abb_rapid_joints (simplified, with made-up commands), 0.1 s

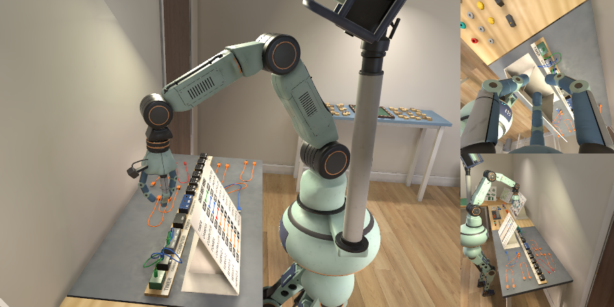R joints -25 22 92 -3 62 86, 467 213 333, -1 0 -100, 50 -87 0, 32, tips 0 -24 146, 20 12 147, -21 12 147. Torso joints 313. Base. Camera 228 1015 843, 6 -91 -41, -100 -8 4
MoveAbsJ [-25.1,22.1,92.4,-2.5,61.5,86.3], v10, fine, tool0;
g_MoveTo 31.7;
Set_thumb [0.0,-24.3,146.5];
Set_index [20.4,11.7,146.7];
Set_middle [-20.6,11.8,146.7];
Set_torso [312.9];
Set_base [0.0,0.0,0.0];

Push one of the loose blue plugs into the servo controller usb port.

MoveAbsJ [-24.7,22.8,91.3,-2.4,61.9,85.9], v300, fine, tool0;
g_MoveTo 32.0;
Set_thumb [0.0,-24.7,146.4];
Set_index [20.6,11.7,146.7];
Set_middle [-20.7,11.8,146.7];
Set_base [-36.8,2.2,-0.1];
